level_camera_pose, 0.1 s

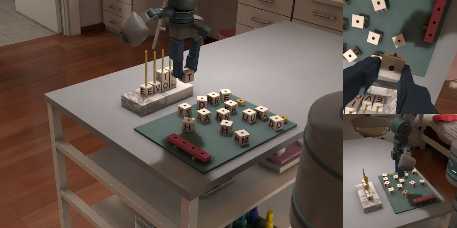R 33 507 1185, 0 100 0, -78 0 -62, 29. Base. Camera 679, 1 47 88, 100 -2 0
R508627546500600500422500438029 B500500500

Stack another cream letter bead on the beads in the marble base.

R505624553500600500441500419025
